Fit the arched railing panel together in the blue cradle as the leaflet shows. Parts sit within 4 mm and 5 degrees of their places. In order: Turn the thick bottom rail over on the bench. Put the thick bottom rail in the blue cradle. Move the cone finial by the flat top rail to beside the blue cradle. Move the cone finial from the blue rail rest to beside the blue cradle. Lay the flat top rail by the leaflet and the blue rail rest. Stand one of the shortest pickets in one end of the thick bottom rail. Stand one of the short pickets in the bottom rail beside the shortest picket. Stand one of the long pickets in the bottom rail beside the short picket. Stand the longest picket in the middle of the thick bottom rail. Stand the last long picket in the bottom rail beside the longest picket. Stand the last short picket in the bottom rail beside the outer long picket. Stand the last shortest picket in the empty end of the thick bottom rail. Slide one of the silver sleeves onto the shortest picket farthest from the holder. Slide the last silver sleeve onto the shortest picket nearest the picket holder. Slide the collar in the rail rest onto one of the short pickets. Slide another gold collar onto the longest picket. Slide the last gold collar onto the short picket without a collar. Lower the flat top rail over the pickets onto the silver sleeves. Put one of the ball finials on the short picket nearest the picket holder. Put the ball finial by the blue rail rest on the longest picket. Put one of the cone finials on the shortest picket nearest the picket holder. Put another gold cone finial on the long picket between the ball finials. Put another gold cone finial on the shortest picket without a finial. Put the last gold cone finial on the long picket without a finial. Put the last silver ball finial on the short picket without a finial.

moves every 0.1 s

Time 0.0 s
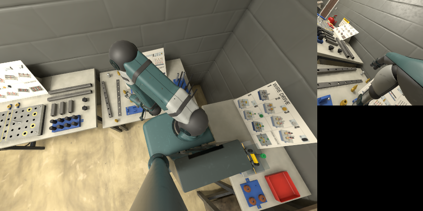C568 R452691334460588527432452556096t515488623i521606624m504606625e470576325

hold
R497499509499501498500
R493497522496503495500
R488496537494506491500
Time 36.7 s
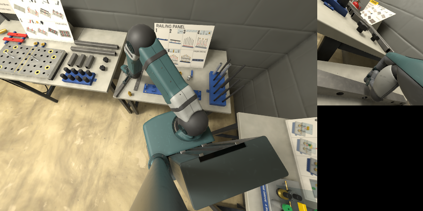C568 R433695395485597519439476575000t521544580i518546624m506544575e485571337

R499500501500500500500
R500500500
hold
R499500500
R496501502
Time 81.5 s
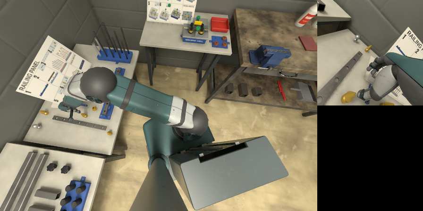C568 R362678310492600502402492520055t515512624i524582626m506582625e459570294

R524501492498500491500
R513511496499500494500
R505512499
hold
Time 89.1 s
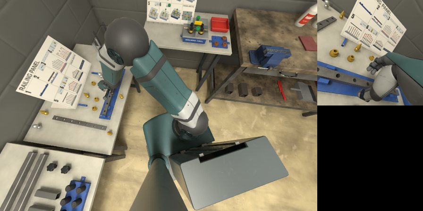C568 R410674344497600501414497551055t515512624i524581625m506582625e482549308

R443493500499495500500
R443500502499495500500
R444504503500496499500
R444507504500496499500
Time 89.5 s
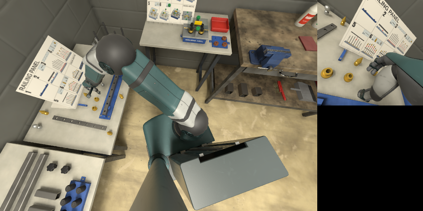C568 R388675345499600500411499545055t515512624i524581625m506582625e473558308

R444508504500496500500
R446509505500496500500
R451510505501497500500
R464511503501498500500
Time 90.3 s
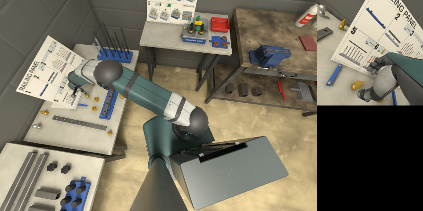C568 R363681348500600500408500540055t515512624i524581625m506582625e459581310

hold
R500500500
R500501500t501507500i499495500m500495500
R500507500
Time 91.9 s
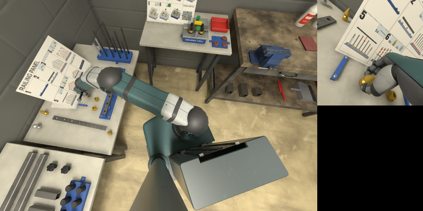C568 R363695348500600500408500540018t515528624i524561626m506562625e456591311

Rt500504500i500495500m500495500
Rt500502500i500494500m500495500
Rt500501500i500498500m500499500
Rt500505499i499498499m500498499
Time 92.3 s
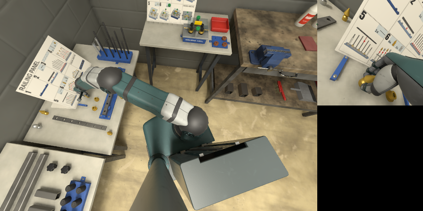C568 R362695348500600500408500540015t515528625i524558626m506559626e456591311

Rt501510497i499497498m500497498
R501498500t501511497
R501490500m500496498
R503481501t501508498i499495498
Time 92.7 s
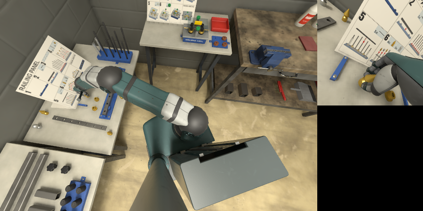C568 R363693348500600500408500540012t515531624i524558625m507559626e457590311

R513478503500501501500m499495497
R527480506500503501500t501509498
R541482510500505501500
R550482513500505500500m500495498
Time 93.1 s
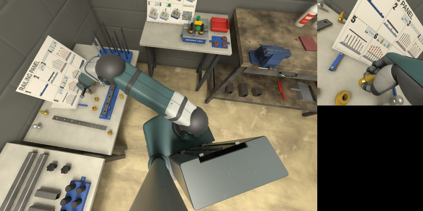C568 R375685351498600500410498544012t515531624i524558625m506559625e462577312

R555485513500506500500
R557489513501506500500
R558492513501506500500
R558494513501506500500
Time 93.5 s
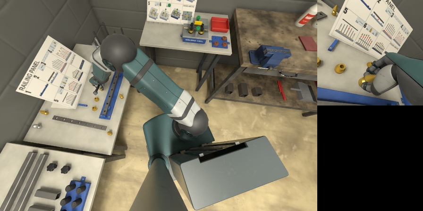C568 R398680356497600502414497552012t515532624i524558625m506559625e472562314

R557499513502506500500
R557505514502506500500
R556514516502507500500
R552519516502507500500
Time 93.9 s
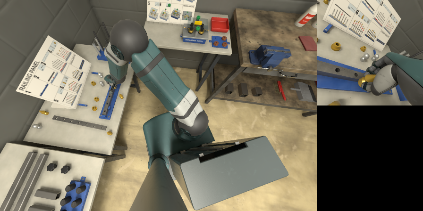C568 R420684362497600505420494559012t515532624i524558625m506559625e480556318

R544520514502506500500
R533516511502504500500
R519509507
hold
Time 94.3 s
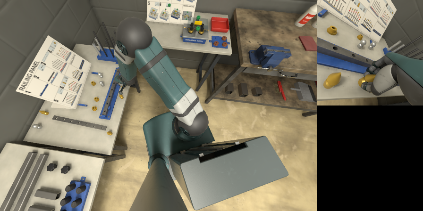C568 R431689365497600508423493563012t515532624i524558625m506559625e483558323

hold
hold
R501500501500500500500
hold
R500504500
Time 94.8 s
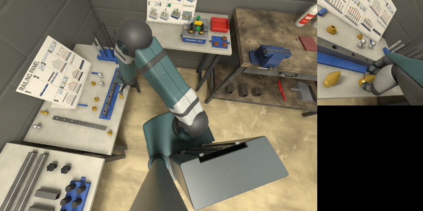C568 R431689365497600508423493563012t515532624i524558625m506559625e483558323

R500511501499500499500
R500514501
R500512501
R500507500
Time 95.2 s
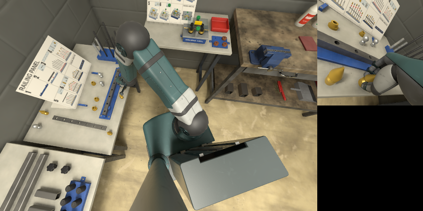C568 R431695366498600507423494563012t515532624i524558625m506559625e481561325

R500503500
hold
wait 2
Rt500504499i499497499m500497499
Rt501500500i500499500m500499500
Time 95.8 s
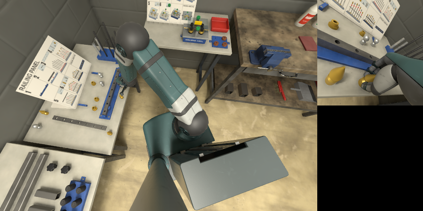C568 R431695366498600507423494563012t515531624i524558625m506559625e481562325

Rt500498500i500502500m500502500
Rt500496500i500504500m500505500
Rt500490500i501512500m500513500
Rt500486500i500519500m500516500
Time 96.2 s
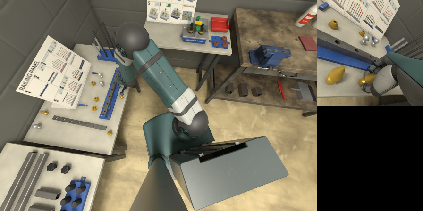C568 R431695366498600507423494563022t515527624i524563625m506565625e481562325

Rt500490500i500514500m500512500
Rt500495500i499507500
Rt500499500m500501500
Ri500499500
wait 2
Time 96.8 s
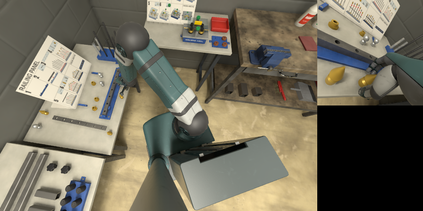C568 R431695366498600507423494563044t515517624i524576625m506576625e481562325

R500487499
R500472498
R496460498499500500500
R491459498497500499500
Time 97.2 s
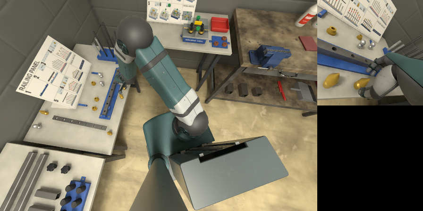C568 R431686365498600507423494563044t515517624i524576625m506576625e484555322

R481469499495500498500
R476482500494501498500
R482493501
hold
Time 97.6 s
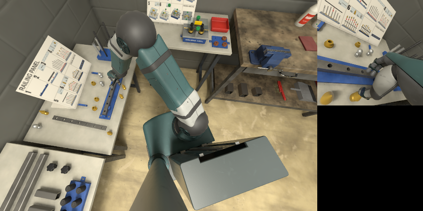C568 R424677365500600500423500564044t515517624i524576625m506576625e486551317

R499499500
hold
B500500499
B503500491
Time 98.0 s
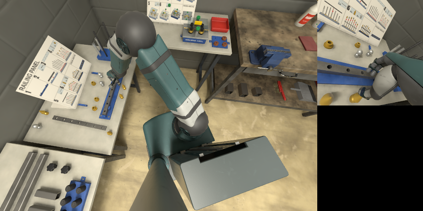C568 R423677365500600500423500564044t515517624i524576625m506576625e486551317

B508500475
B515499456
R501501502 B520499441
B523499433
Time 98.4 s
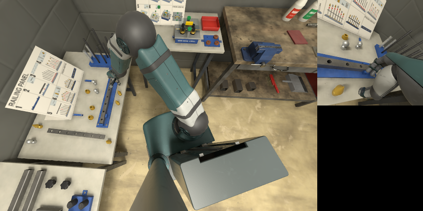C568 R423677365500600500423500564044t515517624i524576625m506576625e487551320

R501500501 B523499431
B522499433
B520499441
B516499454
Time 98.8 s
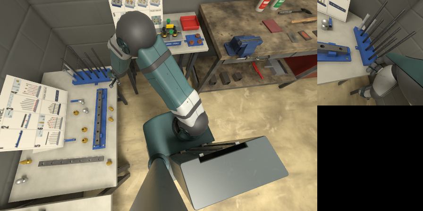C568 R423677365500600500423500564044t515517624i524576625m506576625e486551317

R500499499 B510500472
R500499498 B502500488
R499499498 B493500491
B482500481
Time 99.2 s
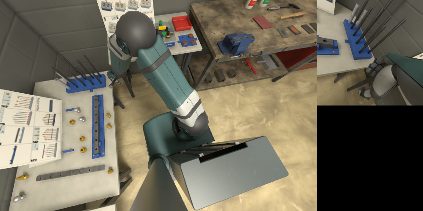C568 R423677365500600500423500564044t515517624i524576625m506576625e486551317

R501500500 B472501466
B462501454
R502499500 B453502444
B446503435
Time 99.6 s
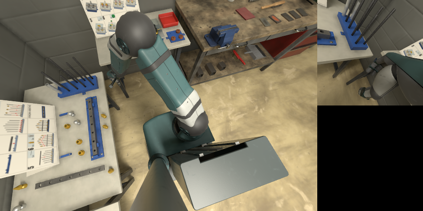C568 R423677365500600500423500564044t515517624i524576625m506576625e487551316

B440504426
B435504423
R500500500 B432505420
B432505418
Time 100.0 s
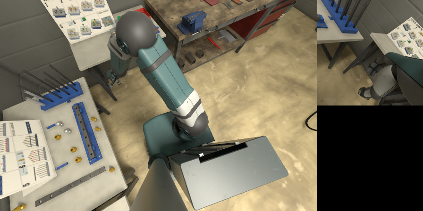C568 R423677365500600500423500564044t515517624i524576625m506576625e486551318

B433505419
B435505423
B439504427
B445504435
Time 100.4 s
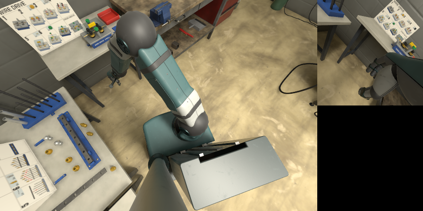C568 R423677365500600500423500564044t515517624i524576625m506576625e485551318

B453503444
B461502454
R499500500 B472501468
B482501479
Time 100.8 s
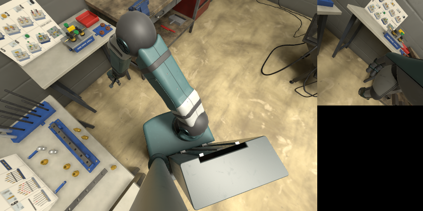C568 R423677365500600500423500564044t515517624i524576625m506576625e485551318

B492501491
R499501500 B498501502
B501501513
B501501523
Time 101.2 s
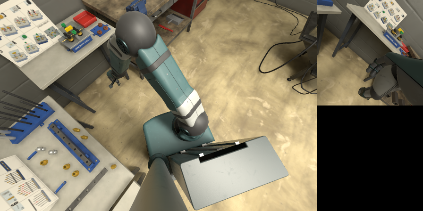C568 R423677365500600500423500564044t515517624i524576625m506576625e485551317

B500501533
B500501542
R500500499 B500501551
B500501560
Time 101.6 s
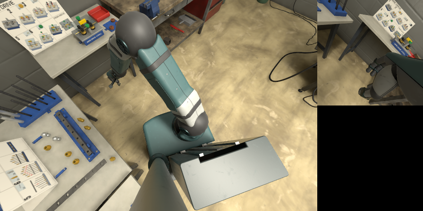C568 R423677365500600500423500564044t515517624i524576625m506576625e485551317

R499500499500500500500 B500501567
B500501573
B500501577
B499501581
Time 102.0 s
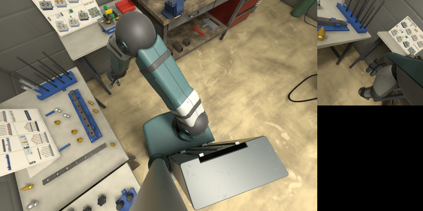C568 R423677364500600500423500564044t515517624i524576625m506576625e485551317

B499501584
B499501587
B500501587
B500501586
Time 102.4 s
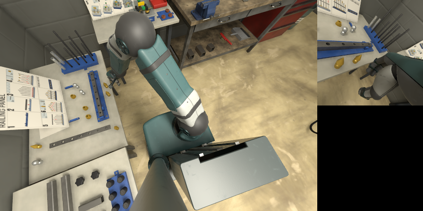C568 R423677364500600500423500564044t515517624i524576625m506576625e485551317

B499501583
B499501580
B499501576
B499501570
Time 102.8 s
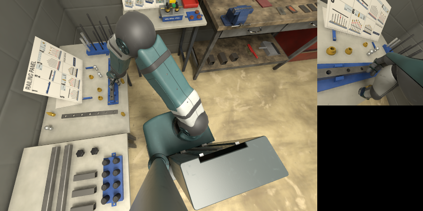C568 R423677364500600500423500564044t515517624i524576625m506576625e485551317

B499501563
B499501556
B499501548
B499501539
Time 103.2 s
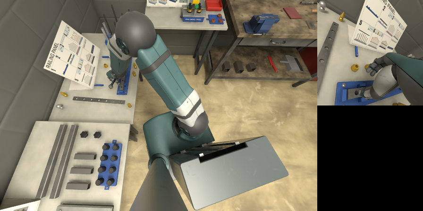C568 R423677364500600500423500564044t515517624i524576625m506576625e485551317

R501499500 B500501529
R501500501 B500501519
B499501509
R501500501
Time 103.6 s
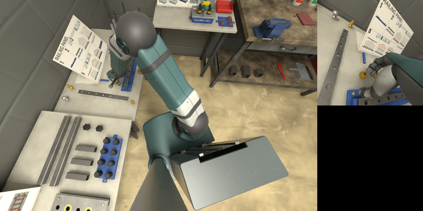C568 R423677365500600500423500564044t515517624i524576625m506576625e486551317

hold
hold
hold
Rt502501500i500502500 B500500500
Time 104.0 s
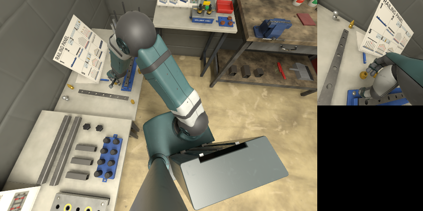C568 R423677365500600500423500564044t515517624i524576625m506576625e486551317

Rt522511500i500512500m500509502
Rt546533489i502540492m500534501
Rt551554473i502553482m499555492
Rt529566458i502551473m498559481
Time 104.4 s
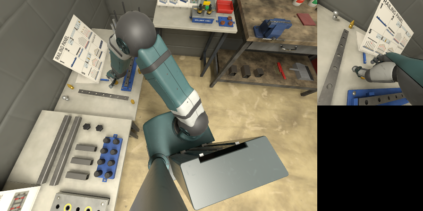C568 R423677365500600500423500564050t568555609i526621615m506619624e486551317

Rt498559457m498541479
Ri500513489
Rt491514489i499502498
Rt497498503i495483515m499485510
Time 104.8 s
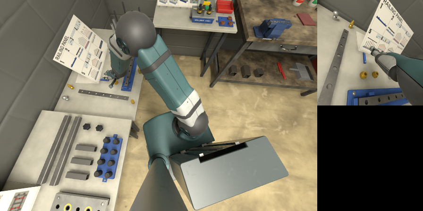C568 R423677365500600500423500564028t561601575i526641600m504649607e486551317

Rt495483511i490452528m499440519
Rt485469513i492422525m501405492
Rt473458505i496423510m503416457
Rt469458497i501450499m502455451
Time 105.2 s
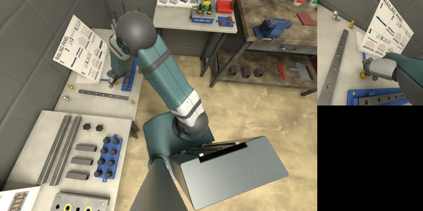C568 R423677365500600500423500564000t540567587i516560628m505548592e486551317

Rt478473494i501481496
Rt487486496i500494498m500498491
Rt493496497m500499497
R496501499500500501500t496498497i500499500
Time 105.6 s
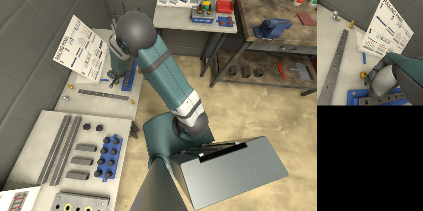C568 R423677365500600500423500564000t523545584i517548625m506544575e486551317

R485502498499501503500t497499498
R471504496498502505500t499500498
R458507493497502507500t499500498
R451508492497503508500
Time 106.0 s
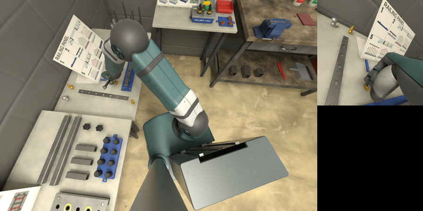C568 R410679363493600497425496566000t521544581i517548625m506543574e481555317

R448508492496503509500
R447508492496504510500
R447509492496504510500
R447510494496503510500
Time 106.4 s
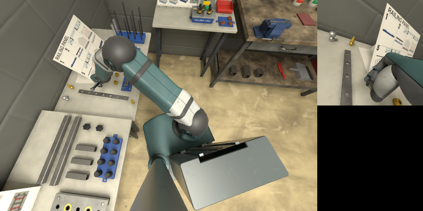C568 R391682360482598493429492570000t521544580i517548625m506543574e471565316

R447511496496503510500
R447512498496504510500
R447512499496504510500
R448512501496504510500
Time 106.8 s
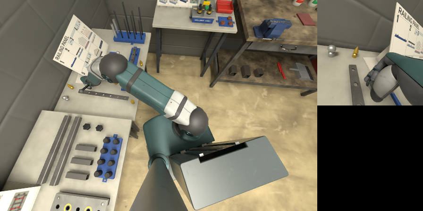C568 R366687358468594487434487574000t521544580i517548625m506543574e462580316

R450512501496504509500
R457513501497503508500
R470513501498502506500
R484512501499501504500
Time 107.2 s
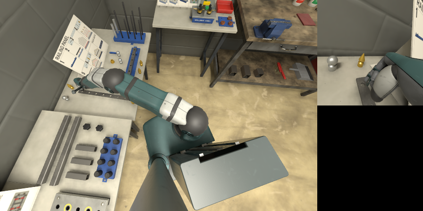C568 R351692358460590485438485577000t521544580i517548625m506543574e457598315

hold
R499502501
hold
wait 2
R501506500
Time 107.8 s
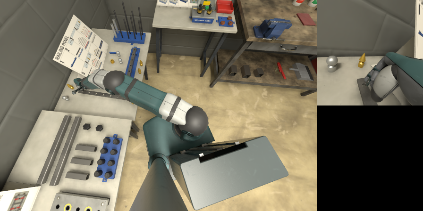C568 R349693359458589485438484577000t521544580i517548625m506543574e456601315

R501512500
R501516501
R500514501
R500509500
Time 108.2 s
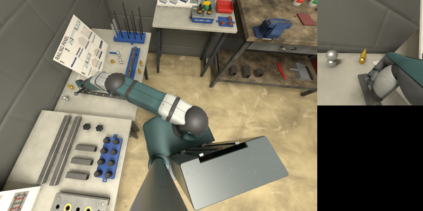C568 R349698359458589485439484577000t521544580i517547624m506543574e456606315

R501506498i500501500
R503506495
R507505490i500501500
R511500486500499500500i500502501
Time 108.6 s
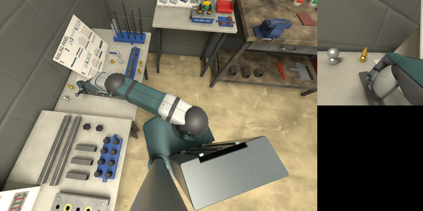C568 R351699357458589485438484577000t521544580i517550625m506543574e456605315

R515500481i499501501
R516501480500498500500i499500500
R516501481i500495499
R514501485i501494498
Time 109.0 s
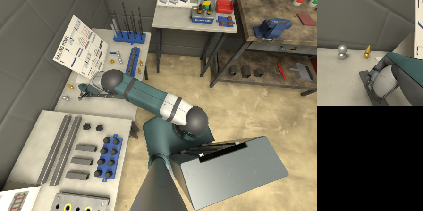C568 R356699351457589484437484576000t521544580i516553626m506543574e456596313

R512501488i501493498
R512501490500499499500i501492497
R514500489i501492497
R517500487i501494498
